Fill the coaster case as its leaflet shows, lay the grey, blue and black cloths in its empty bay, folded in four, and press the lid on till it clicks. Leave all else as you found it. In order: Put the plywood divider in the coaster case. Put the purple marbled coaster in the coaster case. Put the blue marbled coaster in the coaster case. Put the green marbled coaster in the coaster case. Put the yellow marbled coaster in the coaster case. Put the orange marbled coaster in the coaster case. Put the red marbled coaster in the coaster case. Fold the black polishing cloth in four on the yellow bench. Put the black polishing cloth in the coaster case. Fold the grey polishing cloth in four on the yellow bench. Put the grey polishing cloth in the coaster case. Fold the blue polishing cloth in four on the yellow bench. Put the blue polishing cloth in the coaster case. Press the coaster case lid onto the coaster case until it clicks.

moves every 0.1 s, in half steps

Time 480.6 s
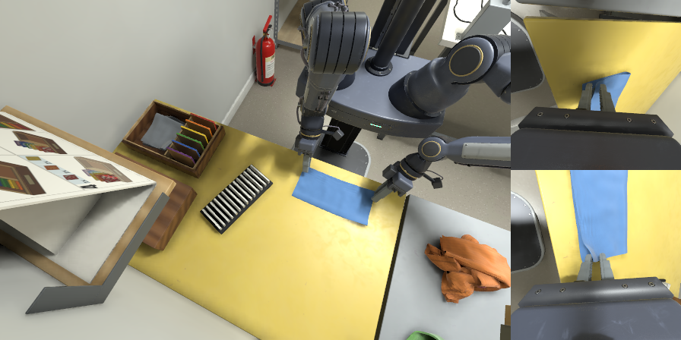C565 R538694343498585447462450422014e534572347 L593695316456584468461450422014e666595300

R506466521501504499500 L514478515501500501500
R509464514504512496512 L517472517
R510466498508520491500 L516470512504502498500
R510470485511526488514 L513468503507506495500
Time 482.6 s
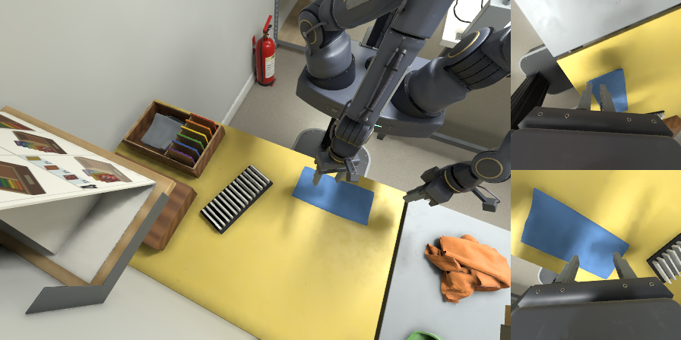C565 R551680324491598482401489487067e574553367 L606671308473596502425480437014e635541330

R513500477509532492500 L512488492504516493500e478496510
R513500477509532492504 L512486492505518494500e482496508
R511500478507532493500 L514486493505516494500e485498505
R511500478507532493503 L514486491504516493500e486498504
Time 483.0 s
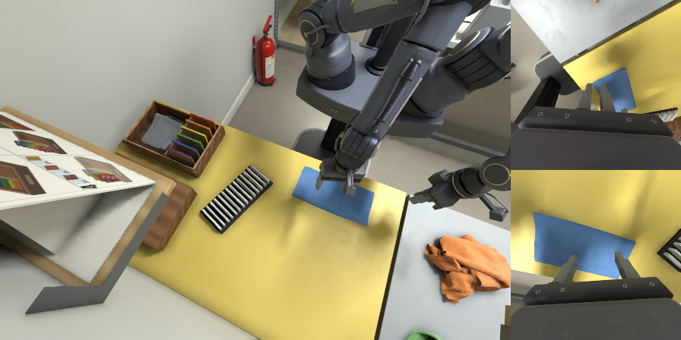C565 R553680320493599490400494507071e583559366 L608669306477597508418485445014e631540332

R514500478507530493500 L512486492502516494500e486500504
R514502478507530493504 L512486492504518496500e489500504
R514500478508532491500 L512486492505518494500e492500501
R511500478509532492500 L512486492505516494500e493502499
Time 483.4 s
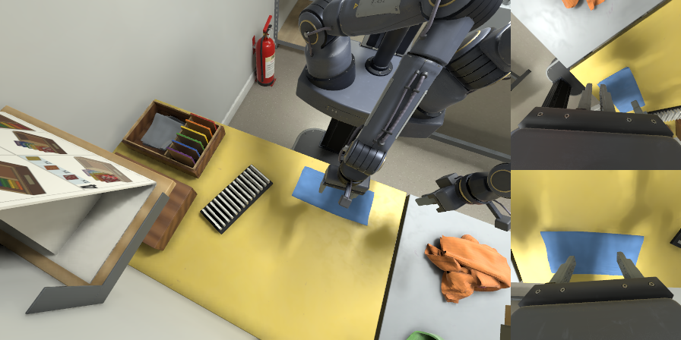C565 R556681315497600496404498529078e586565363 L611666304482597514411490455014e629540332

R509500481507526495500 L509488492502512494500
R508500488504518496500 L508490497501510496500
R504498496 L503494500
hold
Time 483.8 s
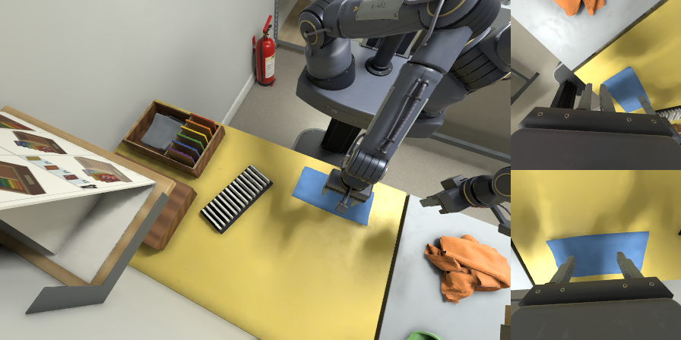C565 R558681312500600500409500542078e587568361 L613665303486598516408493461014e628540333

R499500501500500500500
hold
hold
R500498503
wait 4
R497498503
L499498504
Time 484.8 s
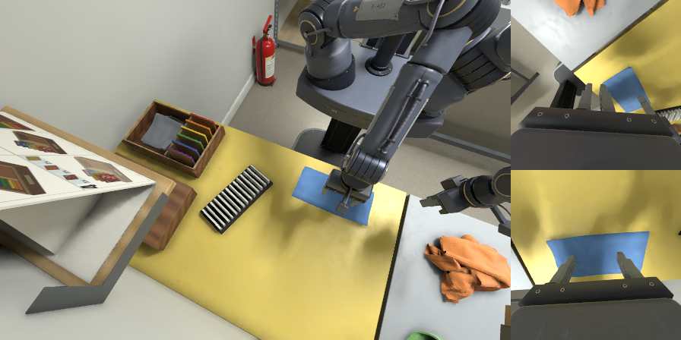C565 R558681312500600501409500542078e587568361 L613665303486598516408493461014e628540333

hold
hold
hold
R497510500e502510494
R496522499499502499500e501520487
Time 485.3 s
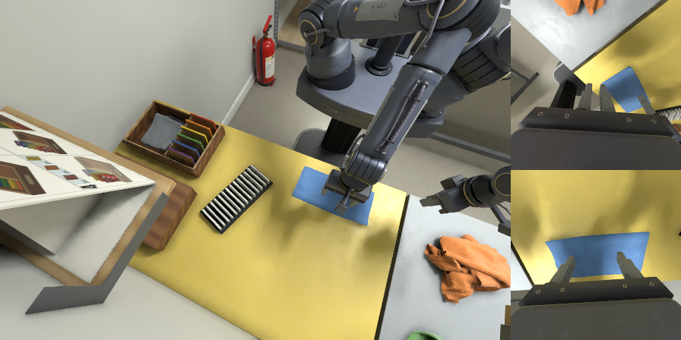C565 R558682311500600500409500542078e587569361 L613665303486598516408493461014e628539333

R493538496
R493548493500502500500
R493554493499502501500 L499498501
R493552493
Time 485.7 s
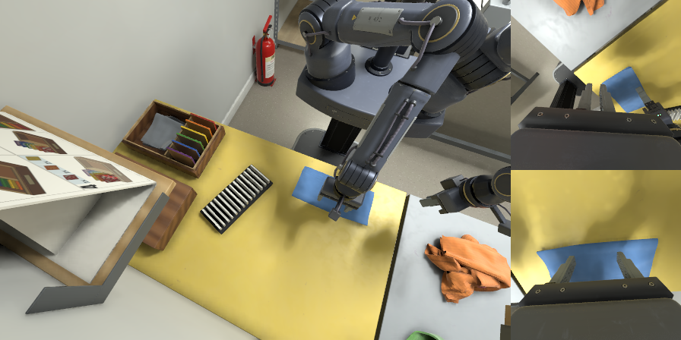C565 R556691310500600500410500543078e585575356 L613665303486598516408493461014e628540333

R494542495499502499500
R496530496
R497516500
R499504501
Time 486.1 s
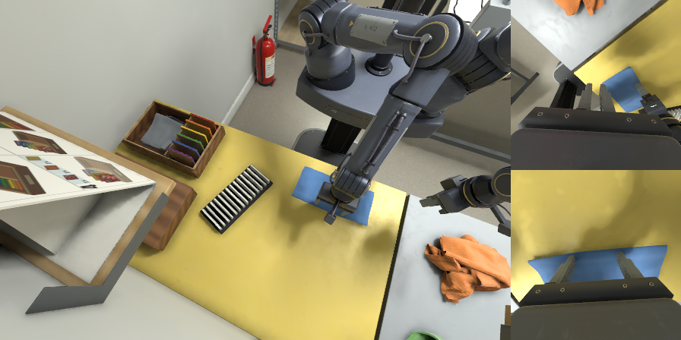C565 R556698309500600500410501544078e583580352 L613665303486598516408493461014e628540333

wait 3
R499500501
hold
R500502503
R500500503500500500495
R500500503
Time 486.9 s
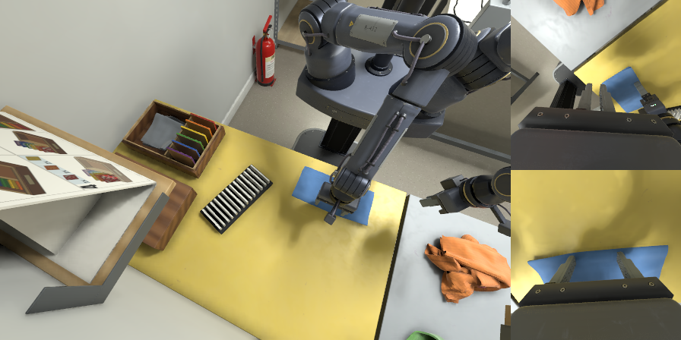C565 R556698309500600500410500544078e583580352 L613665303486598516408493461014e628540333

R499500501
R499502501
hold
hold
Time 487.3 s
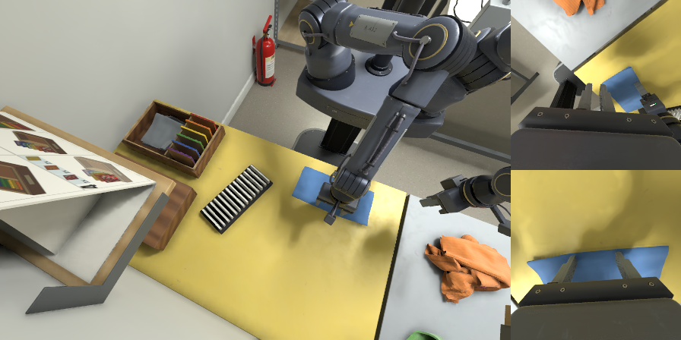C565 R556699309500600500410500544073e583581352 L613665303486598516408493461014e628540333

R500500503500500500493
R500502503
hold
hold
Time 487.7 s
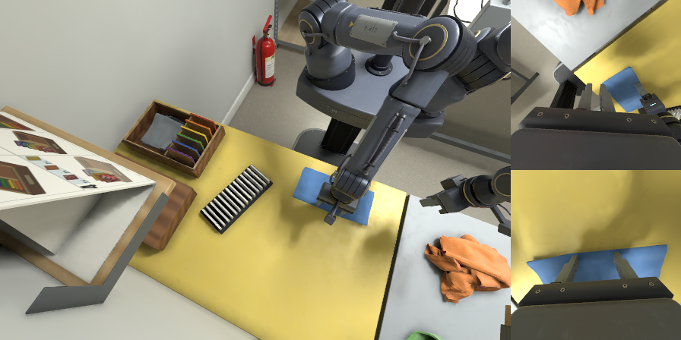C565 R556699309500600500410500544067e583581352 L613665303486598516408493461014e628540333

R499502501500500500495
hold
hold
hold
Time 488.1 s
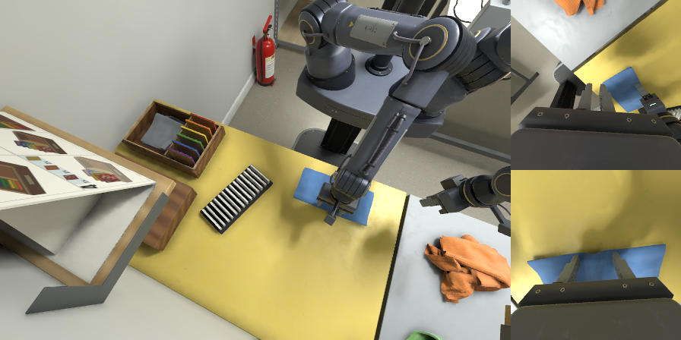C565 R556699309500600500410500544062e583581352 L613665303486598516408493461014e628540333

R499502504499500499493
hold
R500500503
R500502503
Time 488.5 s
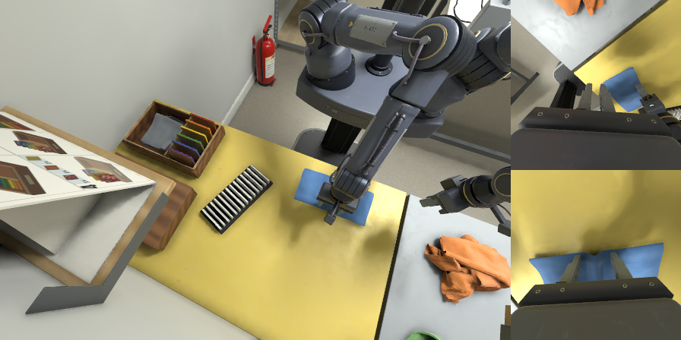C565 R556699309500600500410501544055e583581352 L613665303486598516408493461014e628540333

R500502503500500500494
hold
hold
hold
R499502501500500500494
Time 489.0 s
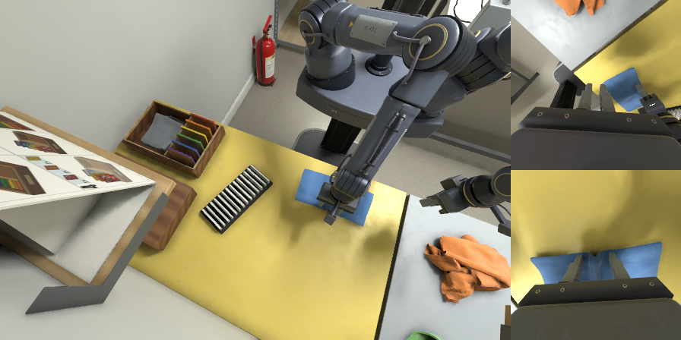C565 R556699309500600500410500544049e583581352 L613665303486598516408493461014e628540333

hold
hold
hold
R500502503500500500494
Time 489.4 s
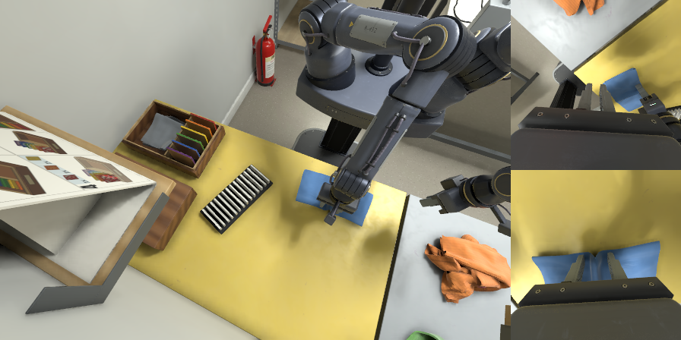C565 R556699309500600500410500544043e583581352 L613665303486598516408493461014e628540333

hold
R499500504
hold
R500502503499500499494
hold
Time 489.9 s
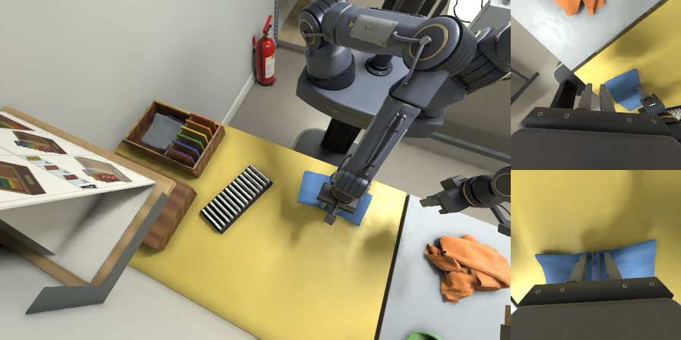C565 R556699309500600500410500544031e583581352 L613665303486598516408493461014e628540333

hold
hold
R499502501500500500494
hold
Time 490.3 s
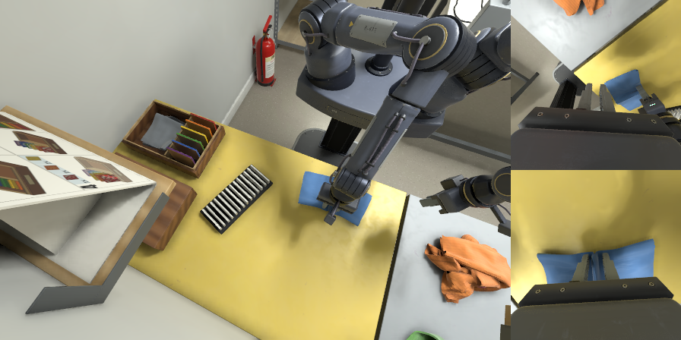C565 R556699309500600500410500544025e583581352 L613665303486598516408493461014e628540333

hold
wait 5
R500494503500500500503
R500490506500502500515
R504492514
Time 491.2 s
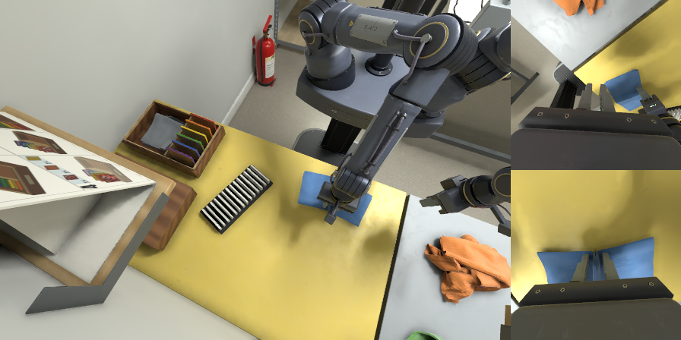C565 R556698309500600500411500545025e583580352 L613665303486598516408493461014e628540333

R510496522499500501500
R513498528
R515498529
R512498529
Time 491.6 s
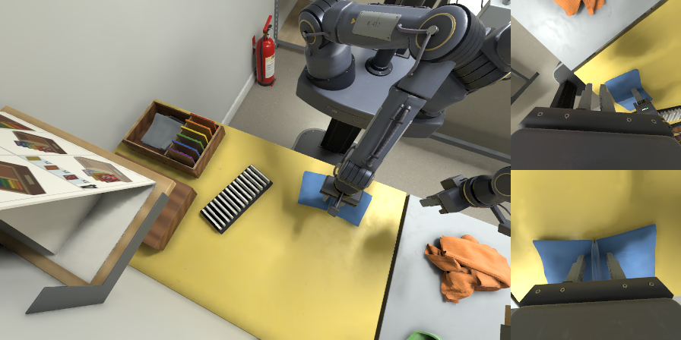C565 R558698314500600499410500544040e585578355 L613665303486598516408493461014e628540333

R510500528
R509502524
R507504517
hold
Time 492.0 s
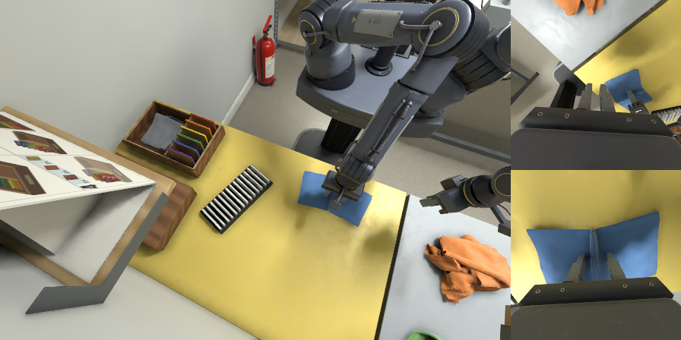C565 R560699318500600500410500544040e586576356 L613665303486598516408493461014e628540333

hold
R499500501
hold
R500500503500500500490
R500498503500500500490
R500498503500500500490
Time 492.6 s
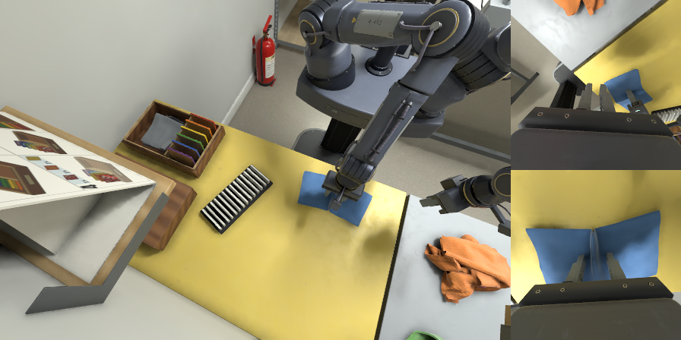C565 R560699318500600500410500544040e586576356 L613665303486598516408493461014e628540333

hold
hold
hold
R499500501500500500493
hold
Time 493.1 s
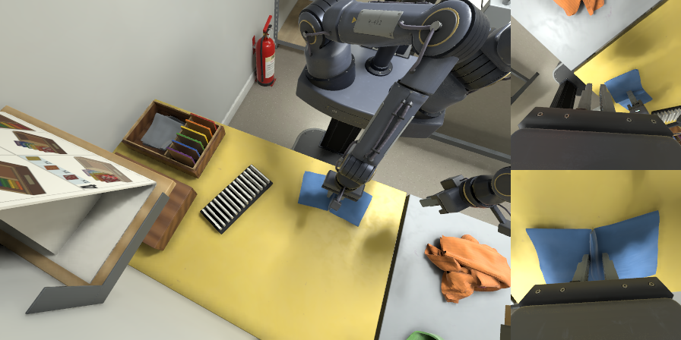C565 R560699318499600500410500544024e586576356 L613665303486598516408493461014e628540333

hold
hold
R500498503500500500490
hold
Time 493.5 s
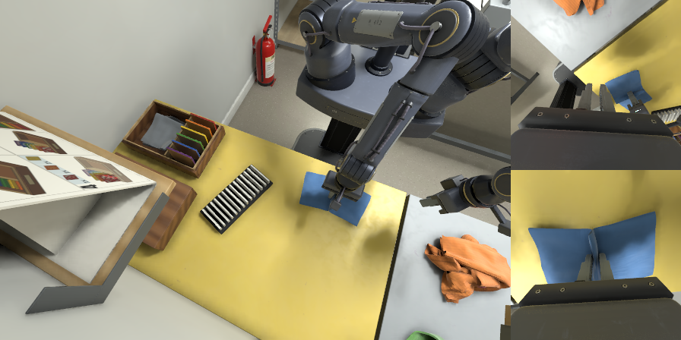C565 R560699318499600500410499544013e587576356 L613665303486598516408493461014e628540333

hold
hold
R499500501499500499493
R499500501499500499493
hold
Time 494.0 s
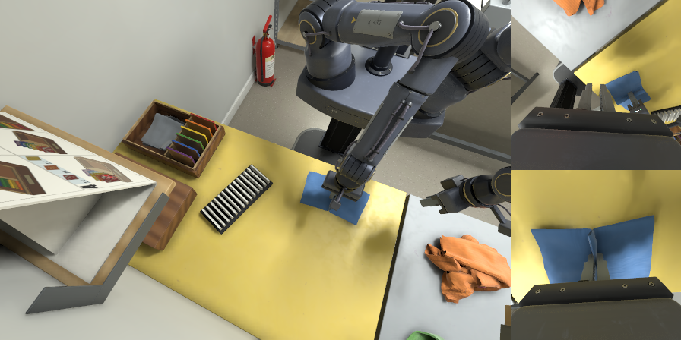C565 R560699318500600500410500544005e586576356 L613665303486598516408493461014e628540333

hold
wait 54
R499490501503500500500
R499480501
R499470501504500498500e506488511
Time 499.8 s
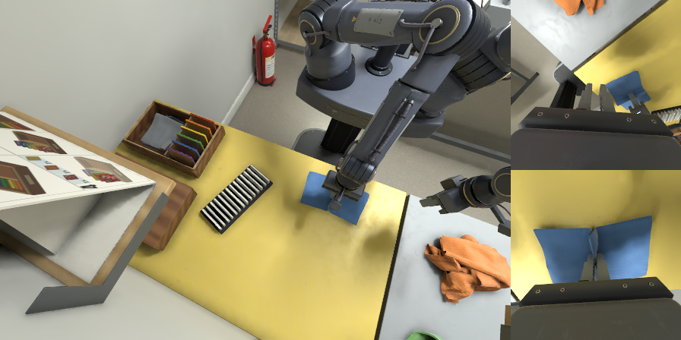C565 R560696318500600501410500544005e586575356 L613665303486598516408493461014e628540333

R500462503e505484512
R500460503505500497500e502480513
R500458503505500497500e498480511
R499458501505500497500e496482510
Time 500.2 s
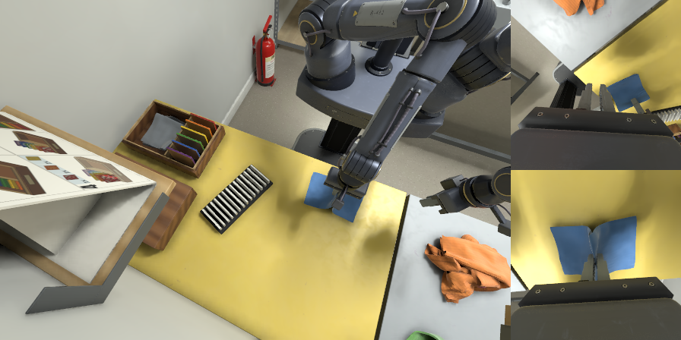C565 R560688318502600505410500544005e587571359 L613665303486598516408493461014e628540333

R499458501505500497500e496482510
R500458503508500497500
R499458504508500497500
R499458501507500495500
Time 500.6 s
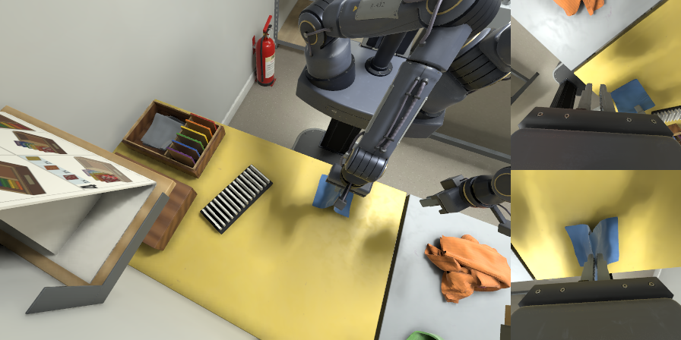C565 R560680318504599510410500544005e586567361 L613665303486598516408493461014e628540333

R499458501505500497500
R496460502505498497500
R496458502505498497500
R495458503505498497500
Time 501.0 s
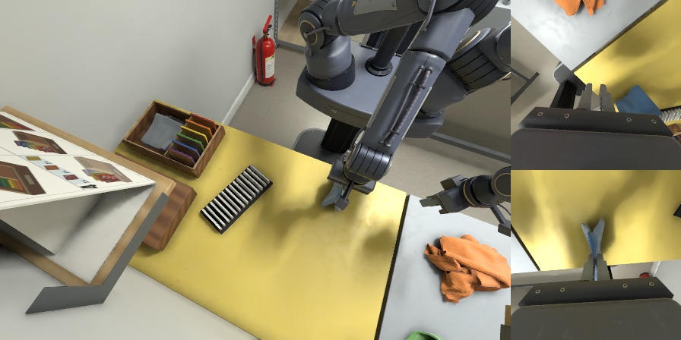C565 R560671318507599514410500544005e584563363 L613665303486598516408493461014e628540333

R496458502505500497500e496488507
R496458502507500498500
R496460502505498497500
R497466503504498498500
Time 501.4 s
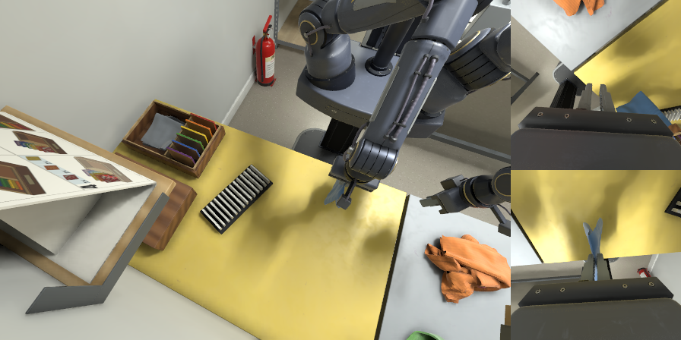C565 R559663318508598518410500543005e582560365 L613665303486598516408493461014e628540333

R497476503504500498500
R499486501
hold
hold
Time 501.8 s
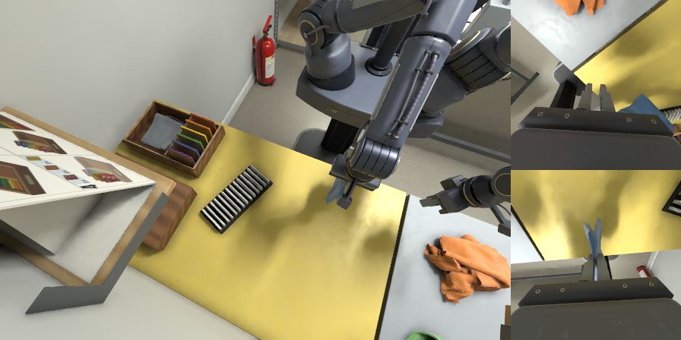C565 R559661318509598519410500543005e581559365 L613665303486598516408493461014e628540333

hold
hold
hold
hold
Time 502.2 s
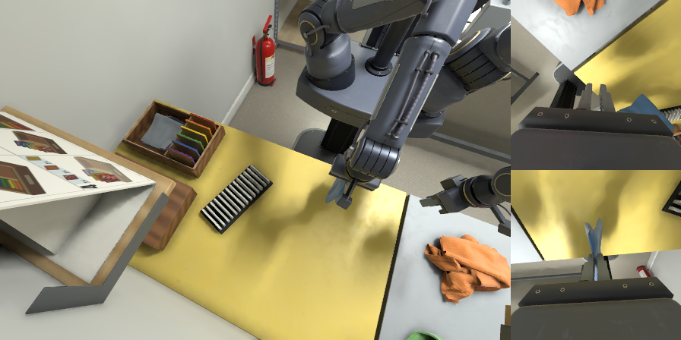C565 R559661318509598519410500543005e581559365 L613665303486598516408493461014e628540333

hold
hold
hold
hold
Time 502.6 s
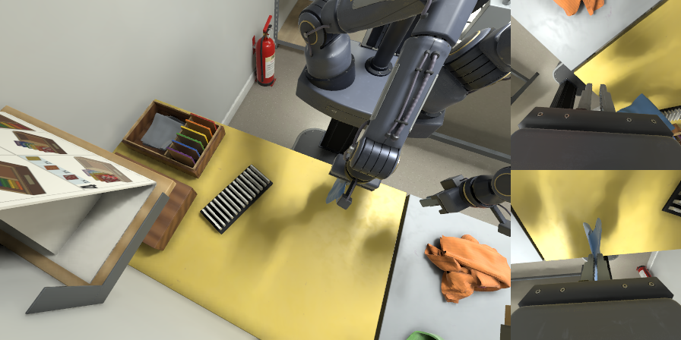C565 R559661318509598519410500543005e581559365 L613665303486598516408493461014e628540333

hold
hold
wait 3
R485492508500492500500
R467482513500486500500
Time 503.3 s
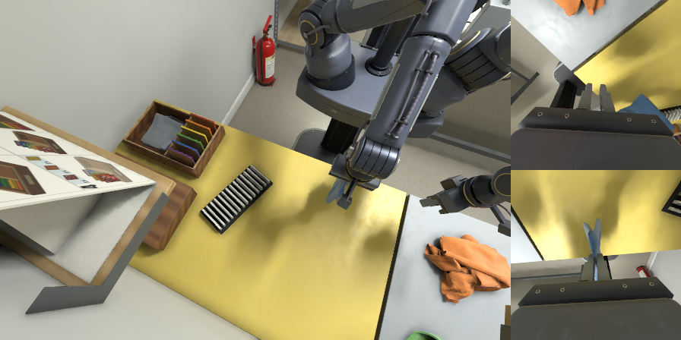C565 R559661318509598519410500543005e581559365 L613665303486598516408493461014e628540333

R444472518501478499500
R433466521503472500500e467478501
R425464524503468500500e466478502
R424462526503468500500e463478505
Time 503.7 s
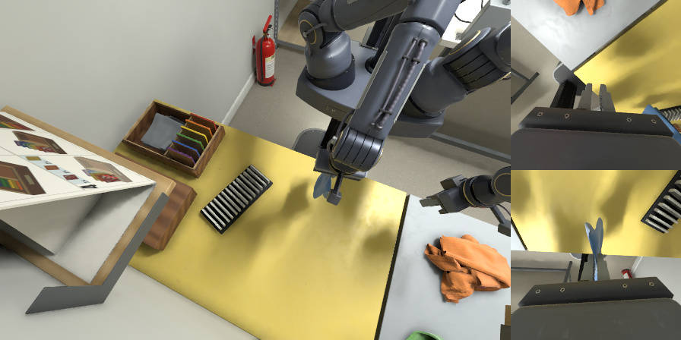C565 R545654322505597522403500524005e575554366 L613665303486598516408493461014e628539333

R422462525503468500500e458478505
R423462523503468500500e459478507
R422462525503468500500e459478507
R422464525503468500500e459480507
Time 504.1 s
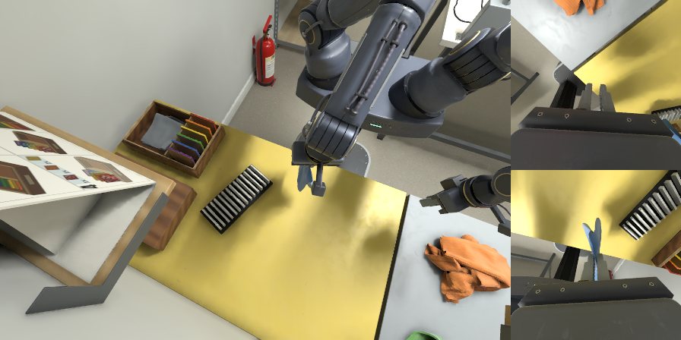C565 R530647326500597524400500501005e566549368 L613665303486598516408493461014e628540333

R421474523501470501500e462482507
R419484525499474504500e463486505
R417490525498474506500e463488505
R417492525496476504500e461490505
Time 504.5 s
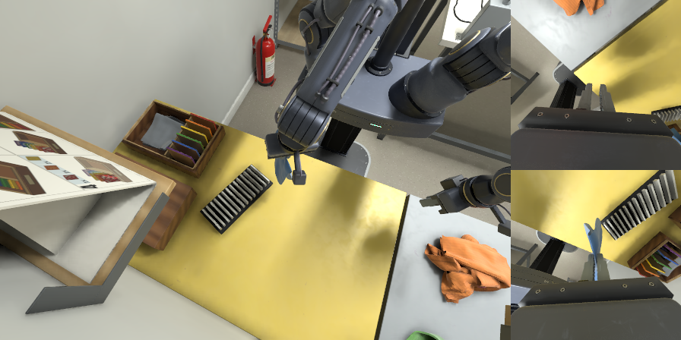C565 R515643330495597524401499484005e558545370 L613665303486598516408493461014e628540333

R415494524496476504500e459490504
R414494525498476506500e458490505
R418494523498476506500e459492507
R418494523496474504500e458492508
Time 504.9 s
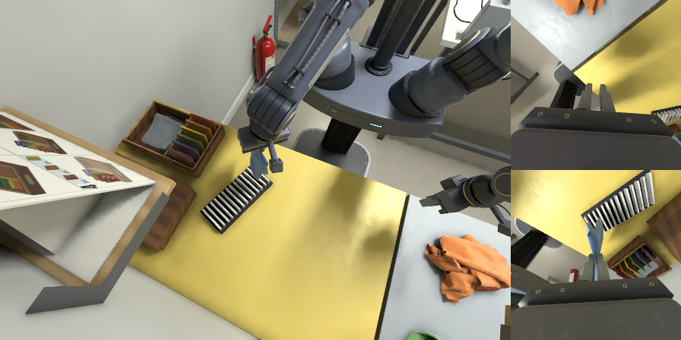C565 R496642335487597520406495465005e550543371 L613665303486598516408493461014e628540333

R415494524496474504500
R418492523496476504500
R415492524498476506500
R419494522498476506500
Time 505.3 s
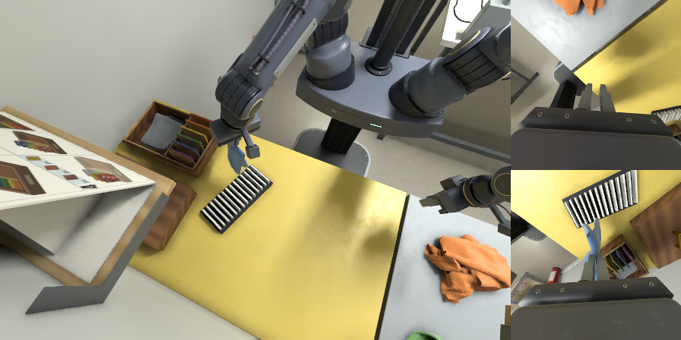C565 R478641340481597515415491449005e539541374 L613665303486598516408493461014e628540333

R419494522495476506500
R419494522495476506500e453498514
R418492523496476504500e454502513
R418492523498476506500
